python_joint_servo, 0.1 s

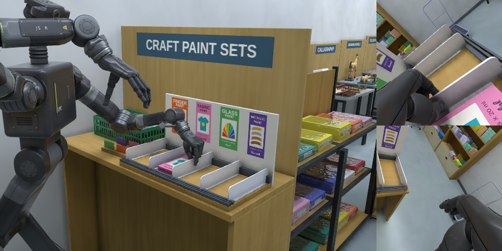R joints 4 122 19 119 106 -62 39, 378 -326 406, 0 0 -100, 100 0 0, 96, tips 15 -12 123, 21 106 124, 4 106 125, -13 107 122, -28 104 102. L joints 39 24 -34 84 48 -63 -12, 563 119 59, 9 -8 -99, -76 64 -12, 0, tips 15 -47 121, 16 -58 125, 7 -45 63, -10 -43 56, -22 -42 51. Torso joints 375. Base. Camera 595 -1322 613, -4 96 -26, 100 4 2
right.servo_j([0.062, 2.135, 0.326, 2.070, 1.858, -1.075, 0.683])
right.gripper.move(0.096)
right.move_thumb(0.015, -0.012, 0.123)
right.move_index(0.021, 0.106, 0.124)
right.move_middle(0.004, 0.106, 0.125)
right.move_ring(-0.013, 0.107, 0.122)
right.move_little(-0.028, 0.104, 0.102)
left.servo_j([0.681, 0.413, -0.585, 1.470, 0.842, -1.100, -0.218])
left.gripper.move(0.000)
left.move_thumb(0.015, -0.047, 0.121)
left.move_index(0.016, -0.058, 0.125)
left.move_middle(0.007, -0.045, 0.063)
left.move_ring(-0.010, -0.043, 0.056)
left.move_little(-0.022, -0.042, 0.051)
torso.move(0.375)
base.move(0.000, 0.000, 0.000)

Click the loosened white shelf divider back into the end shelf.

right.servo_j([0.043, 2.141, 0.332, 2.057, 1.861, -1.068, 0.677])
left.servo_j([0.677, 0.392, -0.600, 1.411, 0.840, -1.069, -0.246])
left.move_thumb(0.024, -0.091, 0.086)
left.move_index(0.029, -0.006, 0.084)
left.move_middle(0.006, -0.045, 0.063)
